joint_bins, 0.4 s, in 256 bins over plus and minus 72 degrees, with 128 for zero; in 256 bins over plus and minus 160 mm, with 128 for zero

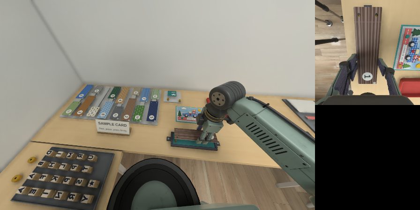R joints 114 97 -73 137 107 -97 -56, 448 -221 881, 0 0 -100, 99 -16 0, 55. Torso joints 606. Base. Head -4 48. Camera 235 -5 1334, 67 -5 -74, -7 -100 0

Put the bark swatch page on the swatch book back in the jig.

128 127 126 129 125 129 128 102 128 128 128 128 128 128
